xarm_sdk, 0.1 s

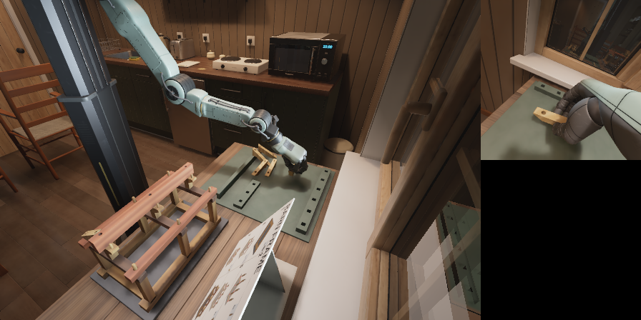R 746 -192 16, 16 21 -97, 85 -53 3, 12, tips 19 40 148, 31 71 150, 8 71 150, -14 45 70. Base. Camera 533 -960 594, -1 82 -57, 100 1 -2
arm.set_servo_cartesian([745.7, -191.8, 15.7, 178.4, -15.0, 58.6])
arm.set_gripper_position(91)
arm.move_thumb(19.3, 40.0, 148.1)
arm.move_index(31.0, 71.2, 149.6)
arm.move_middle(8.4, 71.5, 149.7)
arm.move_ring(-13.6, 45.4, 70.5)
base.move(0.0, 0.0, 0.0)

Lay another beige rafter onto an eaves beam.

arm.set_servo_cartesian([745.1, -192.7, 22.6, 178.4, -15.0, 58.6])
arm.set_gripper_position(2)
arm.move_thumb(21.6, 61.9, 141.0)
arm.move_index(29.2, 60.8, 145.7)
arm.move_middle(7.5, 60.5, 144.7)
arm.move_ring(-13.6, 45.3, 70.5)
base.move(-0.1, 0.0, 0.0)
